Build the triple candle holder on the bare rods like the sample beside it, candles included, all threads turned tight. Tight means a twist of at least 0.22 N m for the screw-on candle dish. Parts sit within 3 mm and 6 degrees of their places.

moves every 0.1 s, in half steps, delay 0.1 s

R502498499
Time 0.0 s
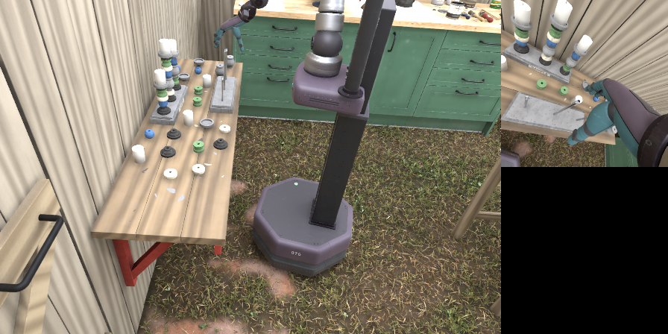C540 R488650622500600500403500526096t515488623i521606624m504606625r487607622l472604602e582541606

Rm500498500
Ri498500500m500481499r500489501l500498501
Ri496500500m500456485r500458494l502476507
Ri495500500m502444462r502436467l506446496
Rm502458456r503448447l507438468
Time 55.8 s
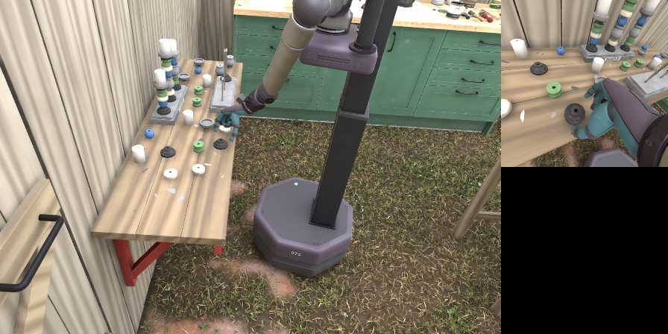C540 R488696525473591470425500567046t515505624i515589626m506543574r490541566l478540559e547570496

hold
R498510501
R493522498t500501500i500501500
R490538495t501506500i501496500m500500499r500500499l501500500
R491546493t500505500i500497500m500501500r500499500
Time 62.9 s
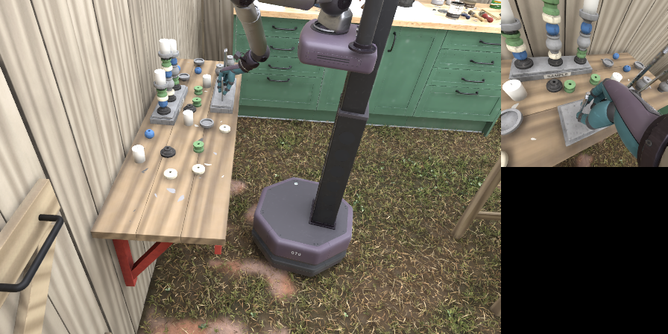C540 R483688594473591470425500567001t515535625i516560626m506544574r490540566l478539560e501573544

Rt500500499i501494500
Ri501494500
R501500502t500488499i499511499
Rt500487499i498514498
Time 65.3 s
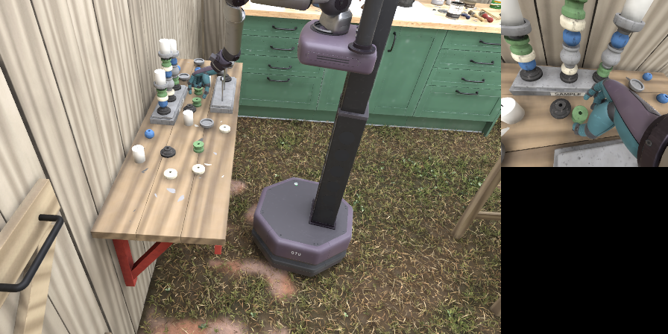C540 R455695597481591464411500545037t515511624i515582625m506544574r490540566l478539560e496577556

hold
hold
hold
hold
R503508501
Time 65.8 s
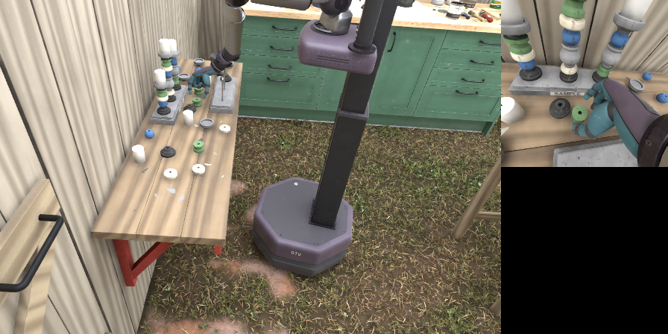C540 R455695597482591464411500545037t515511624i515582625m506544574r490540566l478539560e496577557

R501518502
R501532502
R501538504t500506500i500495500
R503536503
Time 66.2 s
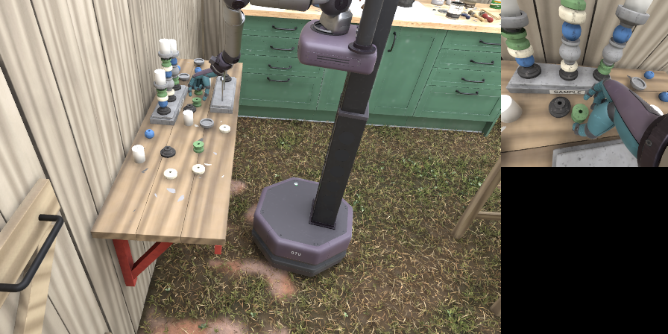C540 R455700598482591464411500545036t515512624i515582625m506544574r490540566l478539560e496581558

R503528501i500495500
R503516501t500504500i500495500
R503508501t500503500i500495500
Rt500503500i500495500
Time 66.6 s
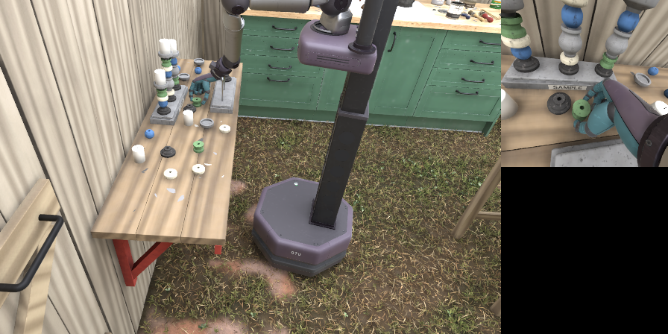C540 R455703598482591464411500545027t515517624i515576625m506544574r490540566l478539560e496584559

Rt500503500i500495500
Rt500504500i500495500
R503496501i500495500
R501482502i500496499e499486492
R501462502500504500500t501509499i501491498m500500497r500500498l501501498e503468486
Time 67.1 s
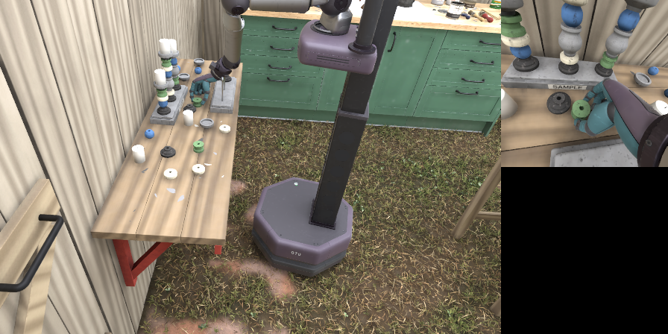C540 R455704598482591464411500545023t515520624i515571626m506544574r490540566l478539560e496585559

R497430503500510500500t501514497i502487496r500500497e507440478
R496406506500518500500i502488497m500500497l501500497
R493386515500524500500t501515497i502486497m500500497r500500497l501500497
R495380526500526500500m500500497r500500497e521384492
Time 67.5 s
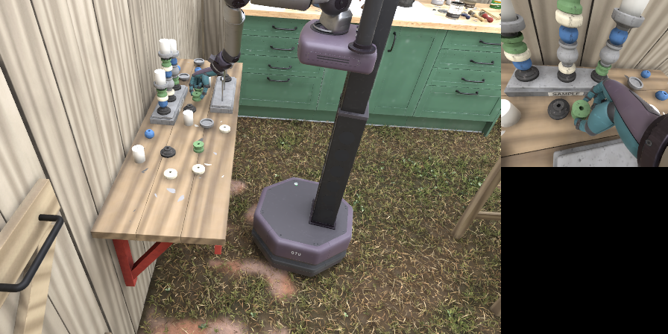C540 R455694598480591465413500550021t515521624i516570625m506544571r490540563l479540557e497576556

R499384541500526500500m500500497l500500498e523394504
R504396554498522501500m500500497r500500497l500500498e521408516
R514412576498520501500e516424537
R528424590500518500500m500500497r500501497l500501498
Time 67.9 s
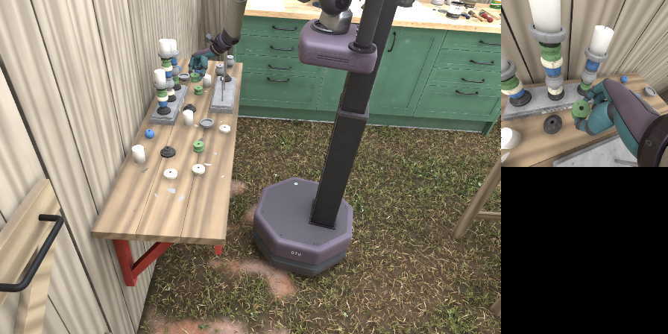C540 R454674604475591468422500562021t515521624i516570625m506544567r490540560l479540555e500557556

R546436598500518500500
R563442598500520500500m500500497l500501498
R576446593500522500500i501486497m500501498r499501499e513458546
R585448589500522500500e515460544
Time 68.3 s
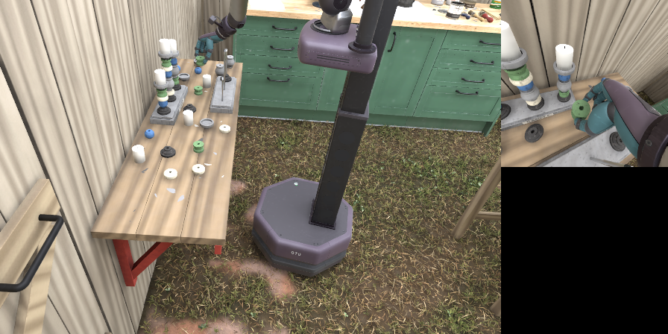C540 R461661622471591472430500572021t515521624i516570625m506544564r491541557l479541552e503545567

R592448583500524500500e518462540
R595450580500524500500r500501499l500501499e519460544
R595458575500524500500e517468545
R594470571500522500500e511480547
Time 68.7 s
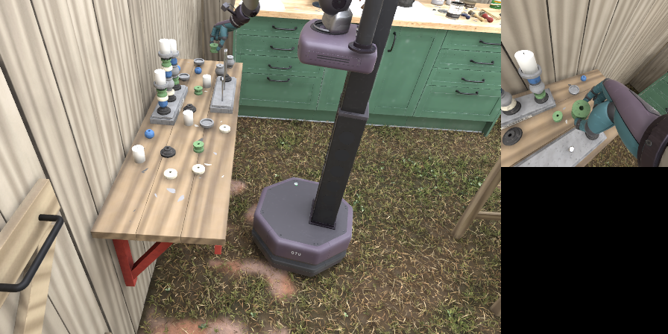C540 R476653636467591476441500581022t515521624i515570625m506545563r490542556l478541551e506538574

R584488562500518500500e503498546
R569502553500516500500e495512543
R546512536
R528514522500508500500
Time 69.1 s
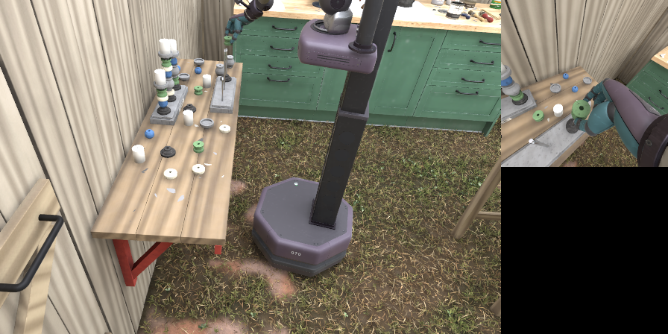C540 R489650646465591480450500586022t515521624i515570625m506545563r490542556l478542551e506538580

R512510508
hold
hold
hold
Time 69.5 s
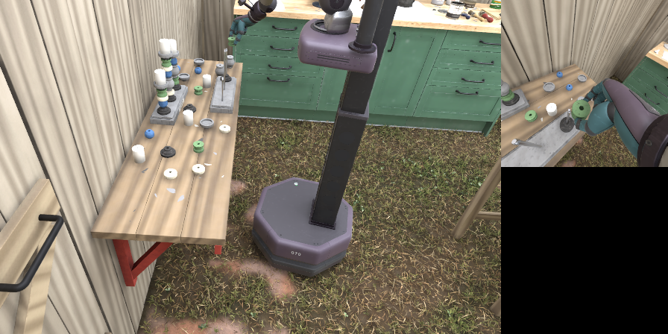C540 R492652649464591481453500588022t515521624i515570625m506545563r490542556l478542551e505540583

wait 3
R502500499
hold
hold
R502498499
hold
R502498499
R500500500
R490500495
R479500489
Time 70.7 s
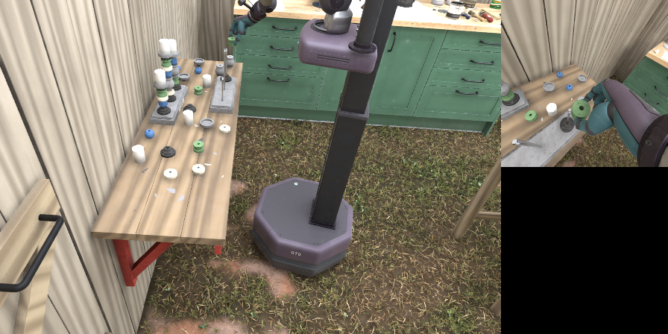C540 R492652649464591481453500588022t515521624i515570625m506545563r490542556l478542551e505540583

R471502485
R471506485
R479510491
R488512496
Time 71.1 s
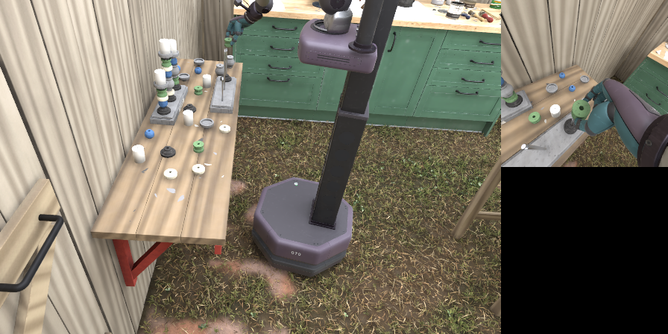C540 R487653647464591481453500588022t515521624i515570625m506545563r490542556l478542551e505540580

hold
R500504500
R502504499
R502508499
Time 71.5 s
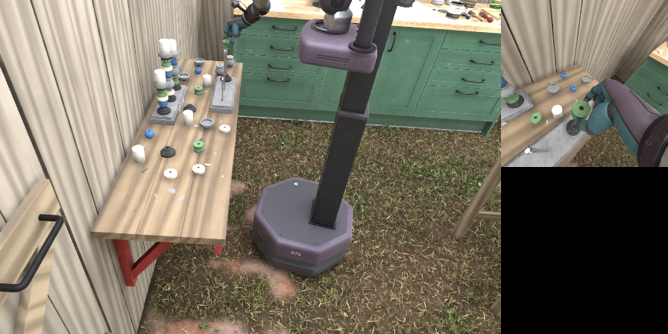C540 R485655646464591481453500588022t515521624i515570625m506545563r490542556l478542551e504541579

R503510501
R503510501
R503508501
hold
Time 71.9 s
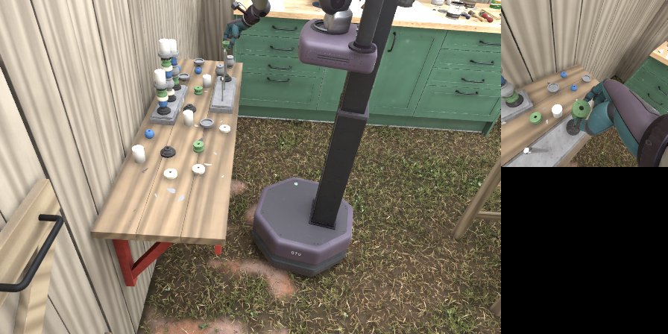C540 R485656646464591481453500588022t515521624i515570625m506545563r490542556l478542551e504543580

hold
hold
R503514501e490520497
R503532501e483538500
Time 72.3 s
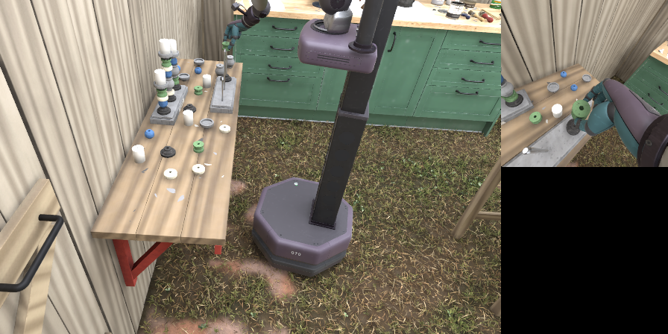C540 R485657646464591481453500588022t515521624i515570625m506545563r490542556l478542551e503544580

R503554501e474558506
R502568499e474570510
R502586499e471586513
R502598499e472598517
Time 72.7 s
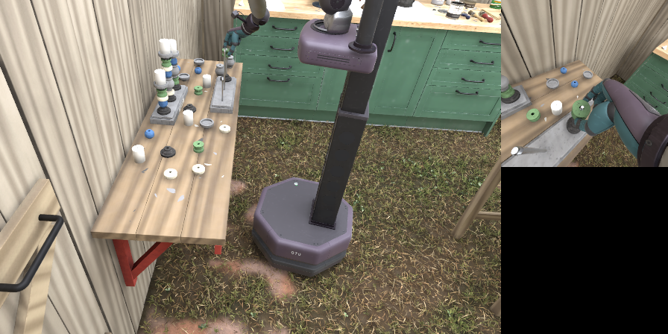C540 R485668646464591481453500588022t515521624i515570625m506545563r490542556l478542551e499556581

R502600499e477596517
R502592499e483592513
R504572499e490574506
R504548499t500511498i501489498r500501500
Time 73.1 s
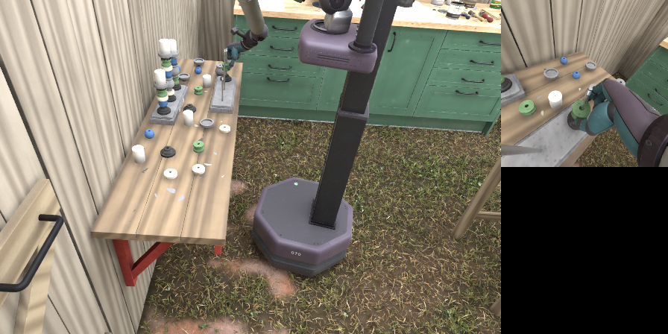C540 R485683646464591481453500588021t515521624i515570625m506545563r490542556l478542551e496568583

R503526501t500504499i501496499r500501500
R503512501t500499500i500501500r500499500
Rt500497500i500503500r500499500
Rt500495500i500505500
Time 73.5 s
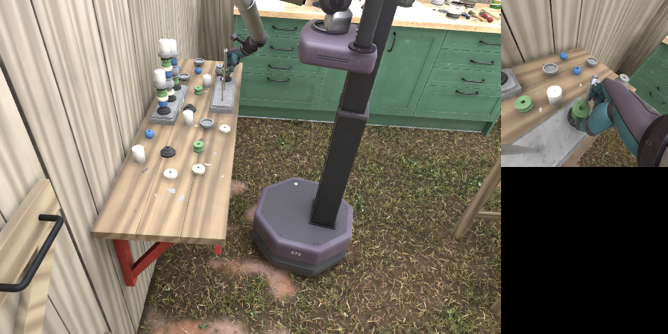C540 R485688646464591481453500588024t515520624i515572625m506545563r490542556l478542551e495575584

Rt500490500i500511500m500499505r500499504l500498504
Rt500494500i500508500m500498507l500499503
Rm500498508r500499507l501498506
R503496501m500500506r500499505l501499503
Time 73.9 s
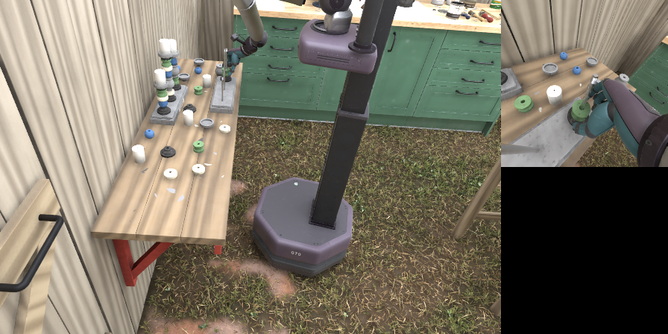C540 R485688646464591481453500588035t515512624i515581625m506543570r490541561l478540554e495575584

R508482505m500501504r500499504l500500502
R516464509t500495500i500505500r500500502l500500502
R517432511500502500500t500493500i500507500r500500502
R514404510500504500500m500500501l501499503e516414492
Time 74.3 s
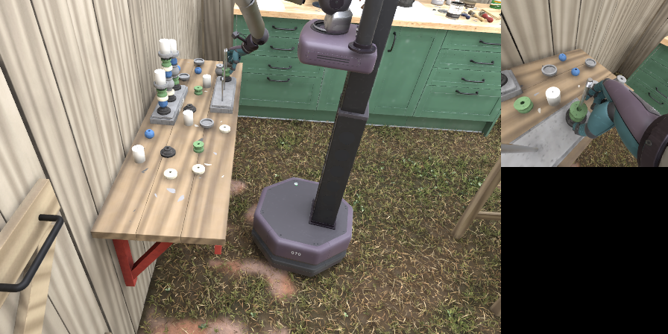C540 R487683647464591481453500588041t514508624i515585626m506544573r490540565l478539558e495570585

R501386504500504500500l500500502e522394479
R490386495500506500500l500500501e530390467
R473406485500506500500e532398460
R458430473498508501500e528420451
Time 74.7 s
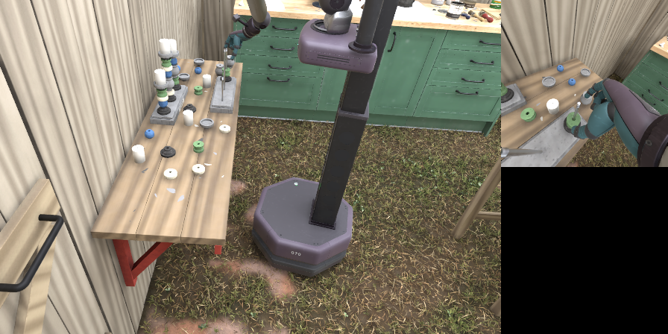C540 R486664647463591482456500590046t515505624i515588625m506544574r490540566l478539559e500552580

R439456457498510501500e523446438
R422474442500510500500e518466423
R411494423500510500500e514484409
R408504411500512500500e512500403
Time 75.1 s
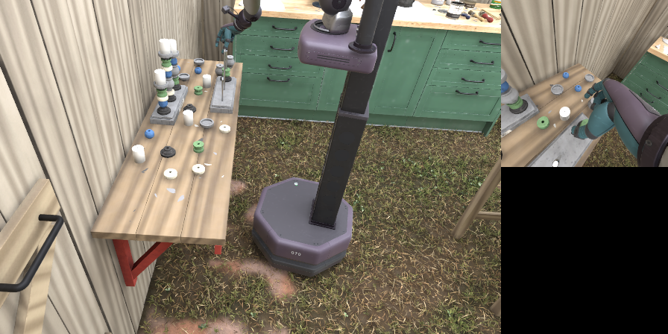C540 R473659638462591484461500592046t515505624i515588625m506544574r490540566l478539559e504544568

R411518401500510500500e510516398
R418526397500510500500e509530396
R432540395500510500500
R445554395500512500500
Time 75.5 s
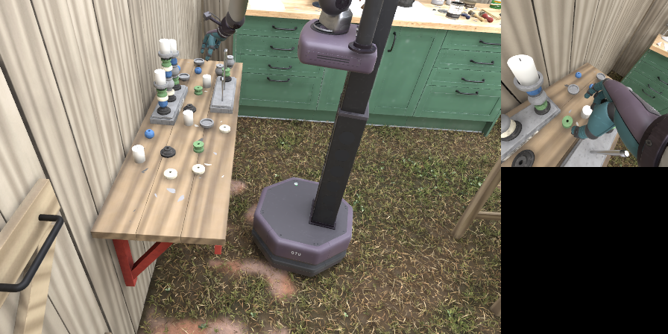C540 R460662623462591486466500594046t515505624i515588625m506544574r490540566l478539559e505546555

R465570396500512500500
R479582399500510500500
R490590401501508502500
R495592403501508502500
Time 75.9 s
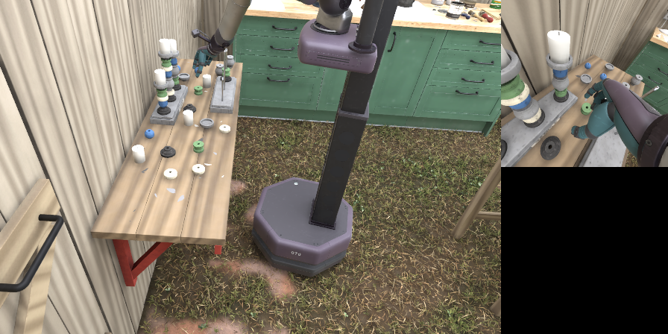C540 R453674605461591489473500596046t515505624i515588625m506544574r490540566l478539559e507558536

R497590407500506500500
R497586413500506500500
R499574436
R501558459
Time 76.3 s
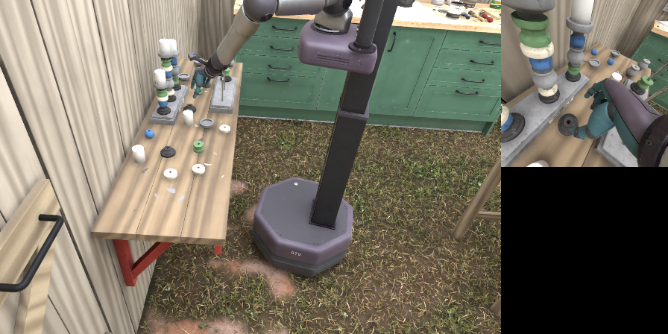C540 R452690589461591491477500597046t515505624i515588625m506544574r490540566l478539559e514577520

R502532482
R502514493
hold
hold
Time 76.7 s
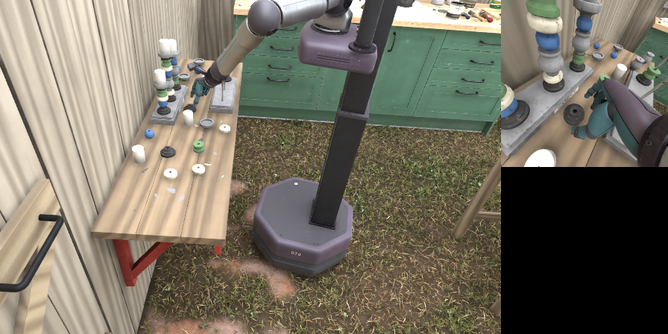C540 R452696585460591491477500597046t515505624i515588625m506544574r490540566l478539559e518585516

hold
R496508501
R491520499t500502500
R487538499t501506500i501495500m500500499
R487548499t500505500i500496500m500500501
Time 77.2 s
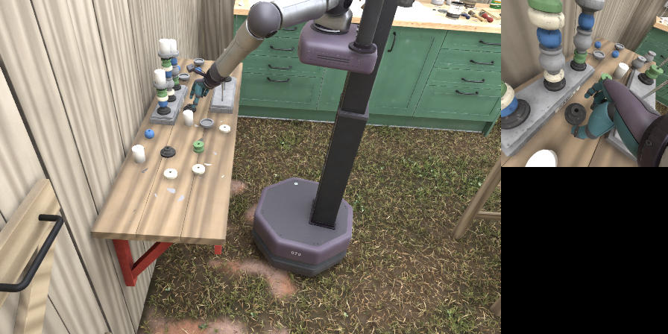C540 R451698585460591491477500597045t515506624i515588625m506544574r490540566l478539559e517587516

R489546498t500505500i500495500m500500501
R493536498t500505500i500495500
R497520499i500495500
Rt500504500i500495500m500500499
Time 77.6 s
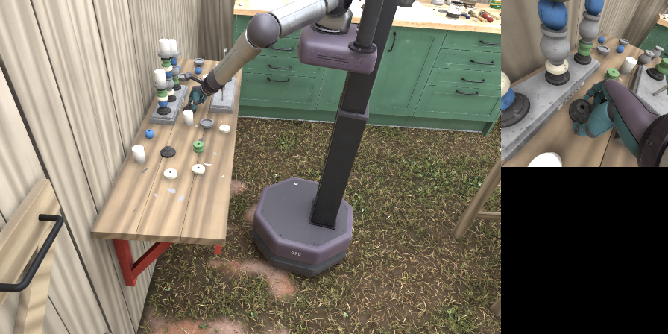C540 R449706585460591491477500597035t515512624i515581625m506544575r490540566l478539559e518596517

Rt500504500i500499500
Rt500502500i500497500
Rt500507500i501493500m500500498r500500499l501500499
R503504501t500511499i501488499m500500497r500500497l501500497
Rt500512499m500500497
Rt500513499i500488499m500500497r500500497l501500497
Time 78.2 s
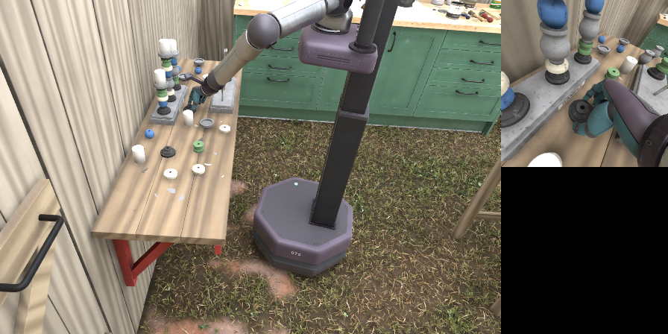C540 R449706585460591491477500597034t515513624i515579626m506544572r490540565l479539558e518596517

Rm500500497r500500497l501500498
Rm500500497l500500498
Ri501488498m500500497r500500497l500500498
hold
Rm500500497r500501497l500501498
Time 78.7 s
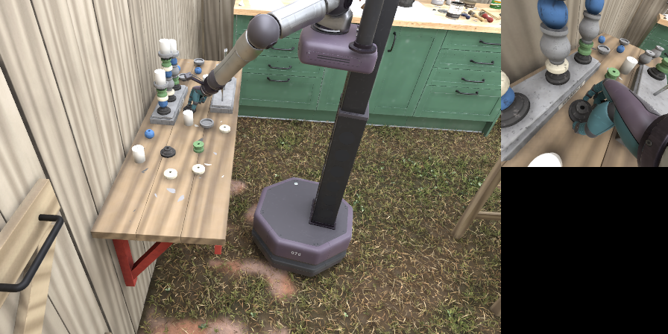C540 R449706585460591491477500597033t516513624i515578626m506544567r491540560l479539554e518596517

hold
Rm500500497l500501498
R503502501m500501498r499501499
R505486502
R508464505
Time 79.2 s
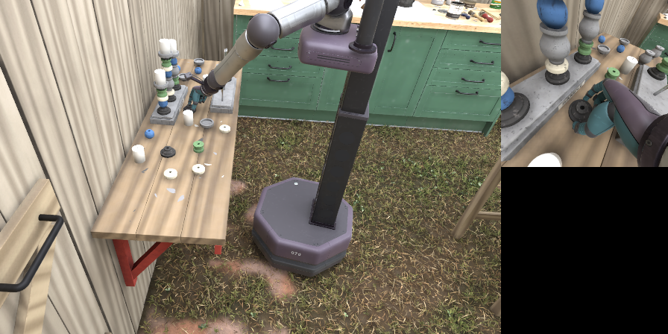C540 R449706585460591490477500597033t516513624i515578625m506544564r490541557l479540552e517596517

R517428511t500514499m500501499r500501499l500501499
R529400519
R540382527
R548376535500502500500e502374510
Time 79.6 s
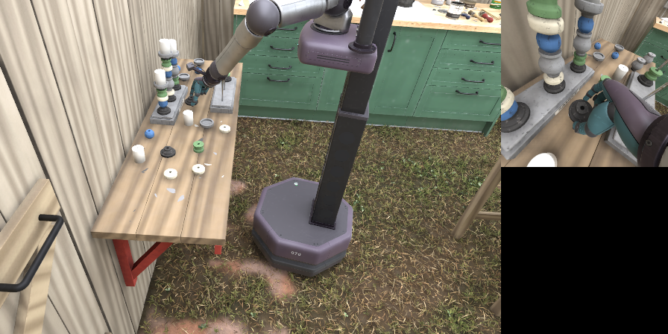C540 R452694587460591491477500597033t515514625i515578625m506546563r490542556l478541551e517585517

R556378541e506374517
R562382545e511378524
R567386547e515380528
R572388548e520384535
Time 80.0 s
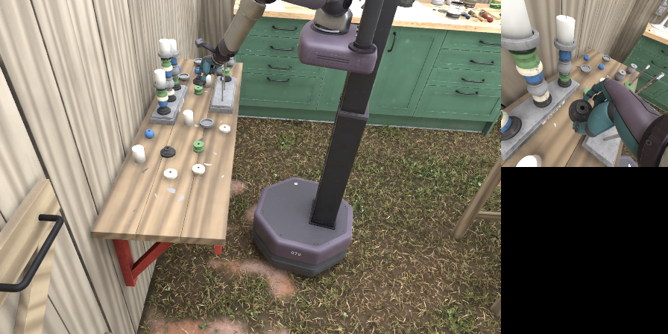C540 R462670595460591491478500598033t515514625i515578625m506546562r490542556l478541551e518558521

R574390549e526384541
R574392553e531386548
R573398558e534390556
R574406564500498500500e533398564
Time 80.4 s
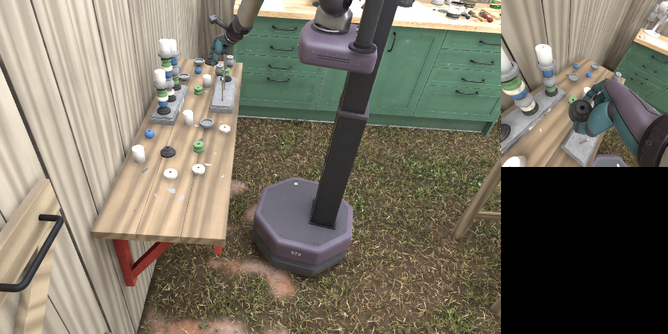C540 R475652603460591491478500598033t515514625i515578625m506546562r490542556l478541551e523538529

R575428568e522418569
R576452570e505442569
R571480567e484472564
R565500563e470496556
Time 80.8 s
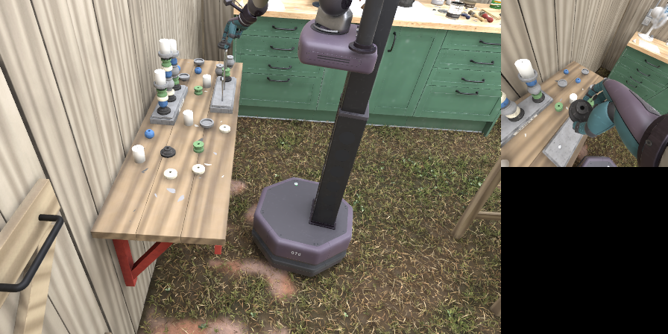C540 R486642613460591491477500597033t515514625i515578625m506546562r490542556l478541551e525527538

R548510548e467512543
R532514533e472516528
R516508515e482512513
Re491506505
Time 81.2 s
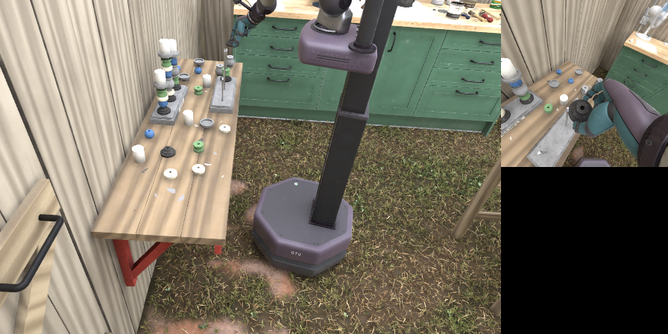C540 R493643621460591491477500597033t515514625i515578625m506546562r490542556l478541551e520528546

hold
hold
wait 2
R485500499t502513498r500501499
R466500496
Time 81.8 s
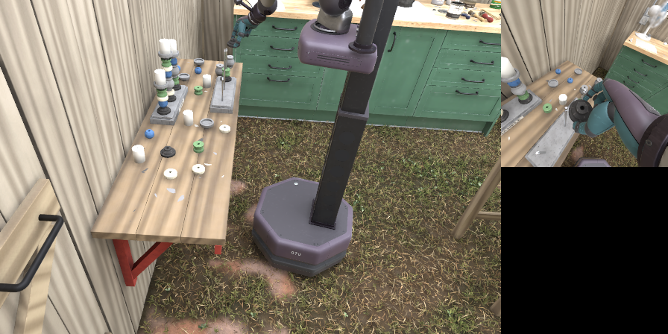C540 R494644621460591491477500597033t515514625i515578625m506546562r490542556l478541551e519528547

R455504494
R457508493
R470512494
R484512498
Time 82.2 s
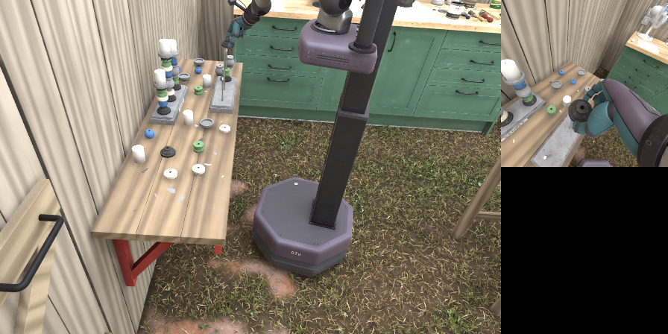C540 R486645620461591491477500597033t516514624i515578625m506546562r490543556l478541551e519530546

R494508500
R501506502
R503506501
R503508501
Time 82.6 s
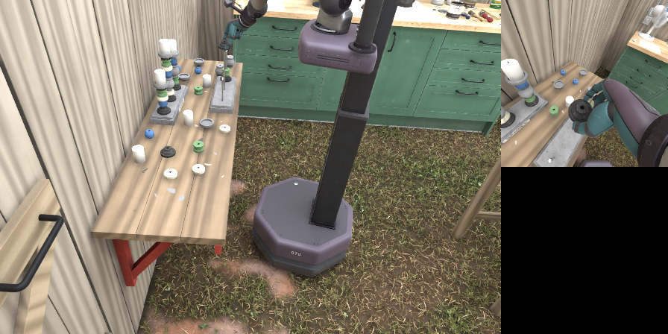C540 R484647620460591491477500597033t516514624i515578625m506546562r490543556l478541551e518531545

R503510501e492516495
R503510501e492516495
Re494512496
Rt500513499
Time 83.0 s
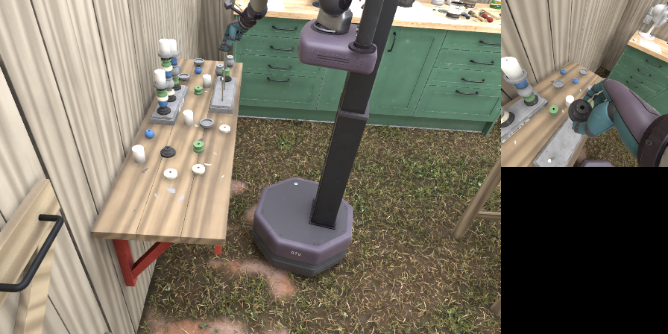C540 R485648620460591491477500597033t516514624i515578625m506546562r490543556l478541551e516534544

hold
hold
R501514502
R501530502
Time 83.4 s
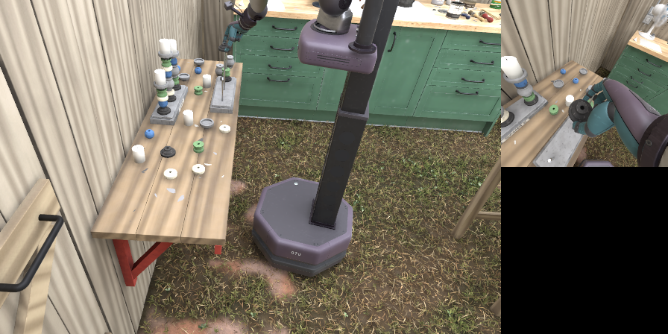C540 R485649620460591491477500597033t516514625i515578625m506546562r490543556l478541551e516534544

R503552503
R503564503e458576490
R503582501e453596488
R503594501e455608487
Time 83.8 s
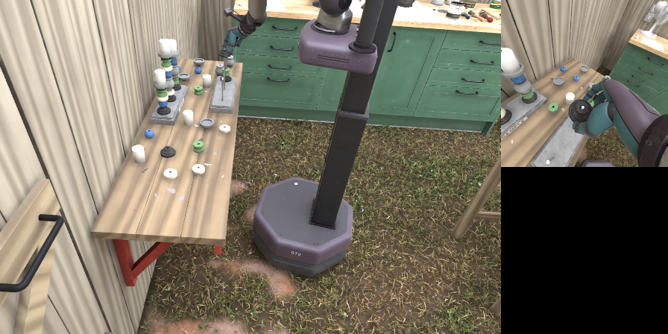C540 R484656620460591491477500597033t515514625i515578625m506546562r490543556l478541551e511542544

R504602500e459616492
R503604501e467620491
R503604501e474616493
R503604501e481616496
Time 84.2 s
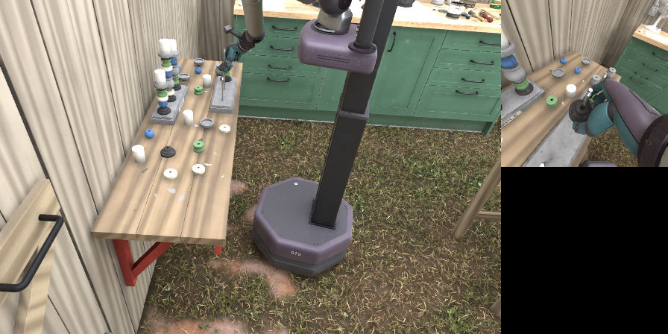C540 R484675620460591491477500597033t515514625i515578625m506546562r490543556l478541551e503566541

R503598501e487604501
R503588501e493590498
R503566501e499566496
R503544501t500510499i501491499e500544496
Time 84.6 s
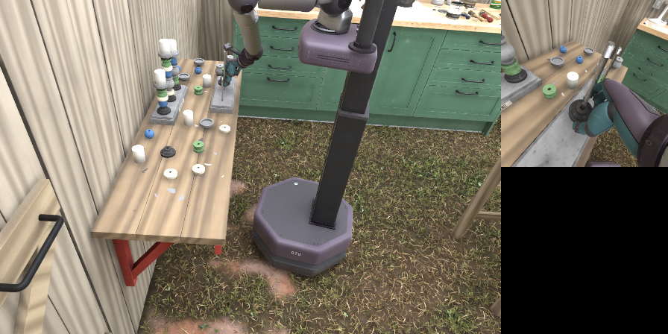C540 R484690620460591491477500597033t515514625i515578625m506546562r490543556l478541551e501579541

R503524501t500503500i500497500e501526497
Rt500499500i500501500
R503504501t500497500i500503500
Rt500495500i500505500
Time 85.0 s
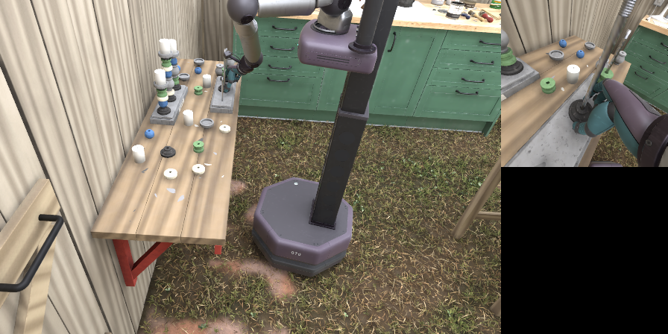C540 R485696620460591491477500597035t515513625i515579625m506546562r490543556l478541551e501586541

Rt500492500i500508500m500499505r500498504l500500503
Rt500492499i500506500m500499506r500499503l500499503
Rt499493499m500500506r500498507l501498506
R503496501t499497499m500500506r500499504l500499503
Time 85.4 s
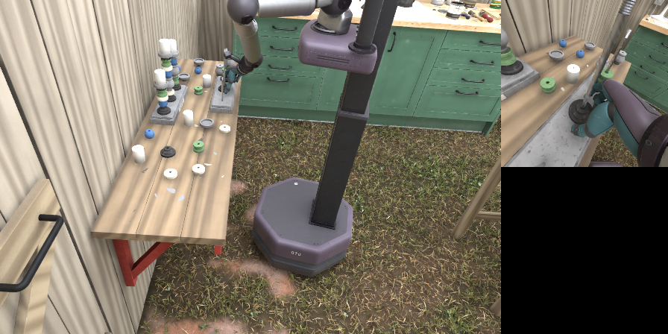C540 R485697620460591491477500597045t515506625i515587625m506545566r490541558l478541553e501586541

R513486501t500501500m500499505
R526472501i500501500m500499504r500500502l500500502
R541456495500498500500
R550444485500496500500m500500501r500500502e508462486
